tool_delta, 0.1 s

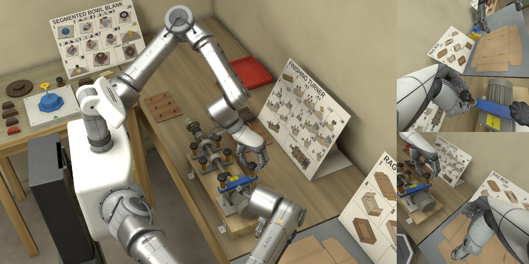R 104 1245 968, -24 97 6, 75 14 65, 89, tips 10 -2 134, 25 104 136, 6 104 135, -12 104 131. L 73 1280 1249, 0 100 0, -91 0 41, 26, tips 15 -28 134, 27 -70 136, 7 -70 135, -11 -47 60. Base. Camera 1492, -6 66 74, 100 9 0

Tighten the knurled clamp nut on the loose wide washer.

R500500500500500500499t500499500m500501499r500500500 L501501500499501497501t500501500i500500500m500499500r500500500 B500500500
